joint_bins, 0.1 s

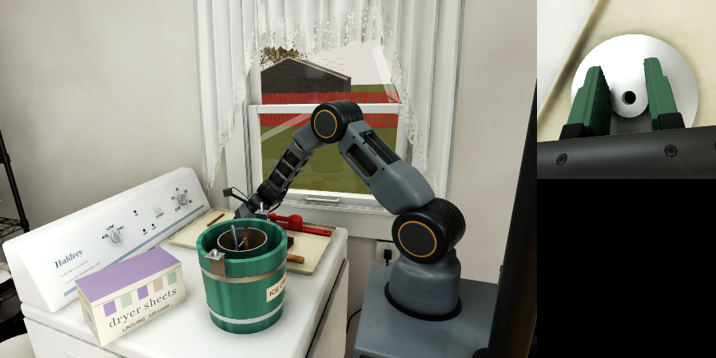R joints 24 41 99 79 40 58, 630 -117 42, 61 41 -68, 55 -83 0, 31. Torso joints 548. Base. Camera 138 698 525, 38 -87 -31, -92 -39 -4

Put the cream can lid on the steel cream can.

128 124 128 123 129 135 1 128 128 128 128
